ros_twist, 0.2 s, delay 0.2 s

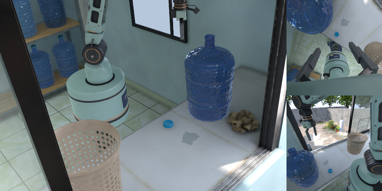R 510 -70 568, 0 0 -100, 0 -100 0, 80. Camera 489 -1604 1190, -11 84 -53, 99 7 -10

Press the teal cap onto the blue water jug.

twist: {linear: {x: -0.011, y: -0.015, z: -0.223}, angular: {x: 0.01, y: 0.02, z: -0.16}}
gripper: {position: 0.074}
